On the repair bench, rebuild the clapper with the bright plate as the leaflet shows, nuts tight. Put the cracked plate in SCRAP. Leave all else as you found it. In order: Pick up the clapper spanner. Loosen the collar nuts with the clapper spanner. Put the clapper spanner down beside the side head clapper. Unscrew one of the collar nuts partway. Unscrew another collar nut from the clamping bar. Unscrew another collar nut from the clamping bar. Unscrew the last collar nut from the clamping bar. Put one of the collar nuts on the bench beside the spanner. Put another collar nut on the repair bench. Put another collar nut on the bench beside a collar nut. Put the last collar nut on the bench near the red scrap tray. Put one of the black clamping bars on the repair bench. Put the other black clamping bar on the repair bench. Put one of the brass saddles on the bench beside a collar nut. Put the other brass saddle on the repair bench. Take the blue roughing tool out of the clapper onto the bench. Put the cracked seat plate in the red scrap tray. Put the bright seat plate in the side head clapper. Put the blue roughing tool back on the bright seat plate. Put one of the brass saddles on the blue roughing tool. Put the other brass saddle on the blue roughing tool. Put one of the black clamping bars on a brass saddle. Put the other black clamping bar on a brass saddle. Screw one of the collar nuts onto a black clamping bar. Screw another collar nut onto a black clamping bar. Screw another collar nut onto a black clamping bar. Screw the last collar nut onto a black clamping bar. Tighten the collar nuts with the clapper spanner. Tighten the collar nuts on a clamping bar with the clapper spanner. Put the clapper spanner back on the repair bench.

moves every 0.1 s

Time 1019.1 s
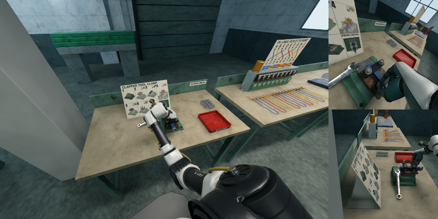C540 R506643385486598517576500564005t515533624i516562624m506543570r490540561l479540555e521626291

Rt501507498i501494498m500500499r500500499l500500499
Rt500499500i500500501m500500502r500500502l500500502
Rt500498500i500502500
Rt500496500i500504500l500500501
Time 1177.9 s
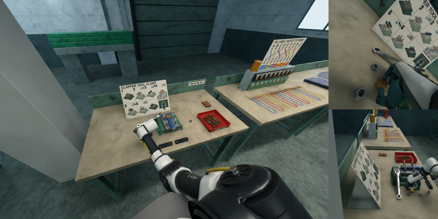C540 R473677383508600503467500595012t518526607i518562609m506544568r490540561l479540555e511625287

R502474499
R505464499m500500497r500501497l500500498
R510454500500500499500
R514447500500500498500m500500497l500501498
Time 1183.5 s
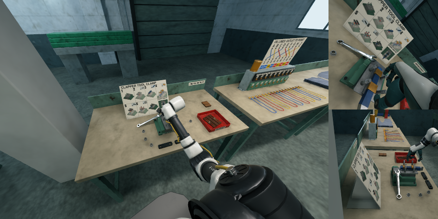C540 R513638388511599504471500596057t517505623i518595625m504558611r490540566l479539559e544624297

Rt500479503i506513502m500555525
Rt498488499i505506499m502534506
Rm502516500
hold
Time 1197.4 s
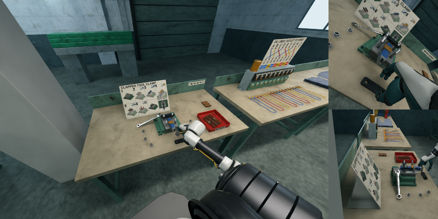C540 R533663365499600500469500595042t515518625i524575625m506576625r490540566l479539560e586618275

hold
hold
R499503500
R498509500
R498517499500501500500
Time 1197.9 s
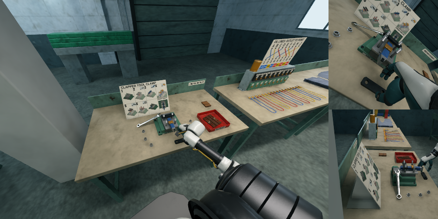C540 R533665365499600500469500595042t515518625i524575625m506576625r490540566l479539560e584619275

R498522499
R499522499
R499517500
R500511500501500499500
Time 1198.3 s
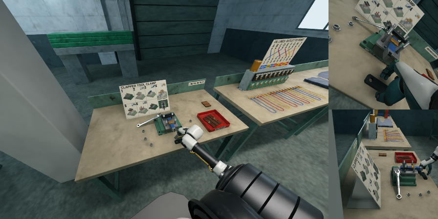C540 R533673365499600500469500595042t515518625i524575625m506576625r490540566l479539560e579623272

R499506500
R499502500
hold
hold
Rt500505500i500495500m500495500
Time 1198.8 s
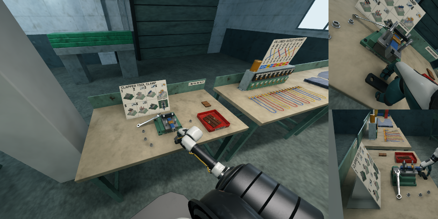C540 R533675365500600500469500595042t515518625i524575625m506576625r490540566l479539560e578624271

hold
Rt500505500i500495500m500495500
Rt500505500i500495500m500495500
Rt500505500i500495500m500495500
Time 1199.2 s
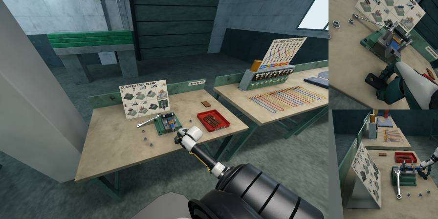C540 R533675365500600500469500595030t515524625i524569625m506569625r490540566l479539560e578624271

Rt500505500i500495500m501495500
Rt500500499i500495500m501495500
Ri499500500m500495500
Rt501510498i499496499m499497499r500500499l500500499
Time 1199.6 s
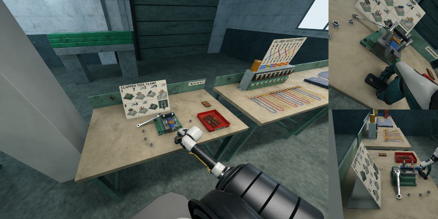C540 R533675365500600500469500595026t515523624i524565626m506564626r490540566l479539560e578624271

Rt502520496i499494498m499495497r500500497l500500497
Rt502526493i499490497m500492496l501500497
R499497500t502523493m500491496r500500497
R499495500i498488496m500490496r500500497l501501497
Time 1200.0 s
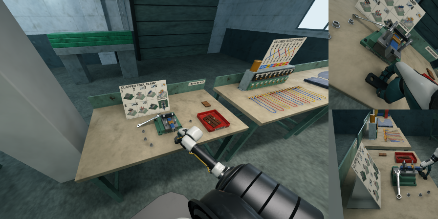C540 R533675365500600500470500595023t515527624i524565625m507565625r490540562l479539557e578624271

R499490500
R499483500r500500497l500500498
R498471500500500500500r500500497l500500498
R497461501
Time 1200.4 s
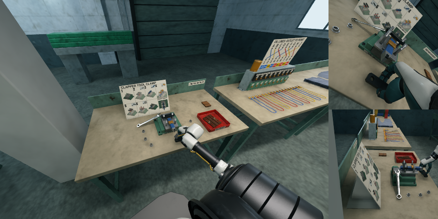C540 R533668365500600500470500595023t515527624i523565625m507565625r490540559l479540554e581622272

R497451502
R497447503r500501498l500501498
R496445503
R495445504
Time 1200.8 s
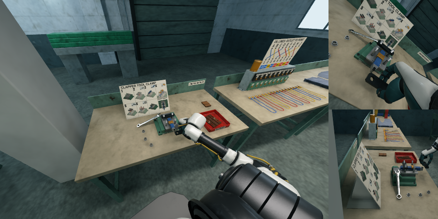C540 R532648367500600500470500595023t515527624i523565625m507565625r491541557l479541552e590611281

R491450508r499501499l500501499
R487460514
R480474523
R474488529r500502499
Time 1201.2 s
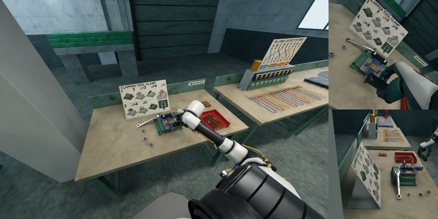C540 R526635373500600500470500595023t515527624i523565625m507565625r490542556l478541551e587609290

R469496533
R468499534
R472501530
R478504523
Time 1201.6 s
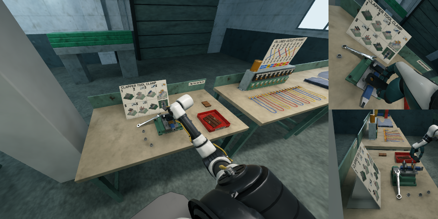C540 R517635384500600499469500595022t515527624i523565625m507565625r490543555l478541551e558621297

R488506513
R495506505
R499503500
hold
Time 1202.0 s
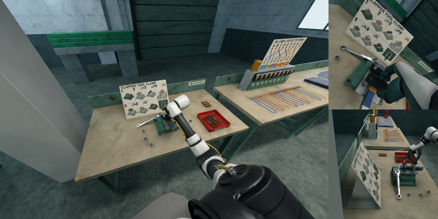C540 R513638388500600500469500595022t515527624i523565625m507565625r490543555l478541551e551622299

hold
R499498499
hold
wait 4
R501497497
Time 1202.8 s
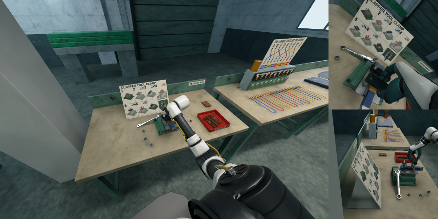C540 R513638388500600500470500595022t515527624i523565625m507565625r490543555l478541551e551622298

hold
hold
hold
R499498499500499501500
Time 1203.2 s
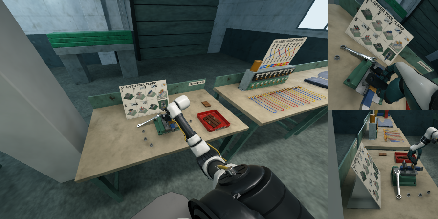C540 R514638388500600500469500595022t515527624i523565625m507565625r490543555l478541551e552622298

R500499499499498501500
R500501500498497502500
R500502500498497503500
R500502499
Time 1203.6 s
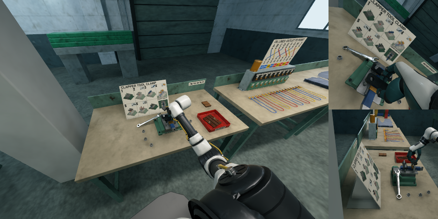C540 R514639388497600498466501594022t515527624i523565625m507565625r490543555l478541551e554621299

R500503498
R499503498
R499503499
R499503499
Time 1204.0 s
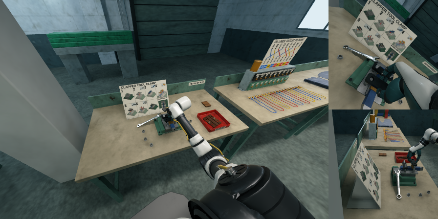C540 R513641388497600498466501594022t516527624i523565625m507565625r490543555l478541551e554621298

R500502499
hold
R500498499
hold
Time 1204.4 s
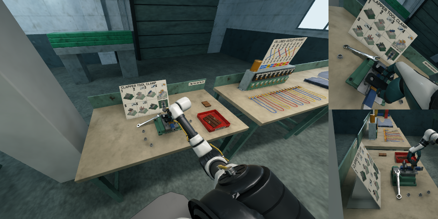C540 R514642388497600498466501594023t516527624i523565625m507565625r490543555l478541551e554621298

hold
R499500498
R499504499
R500508499
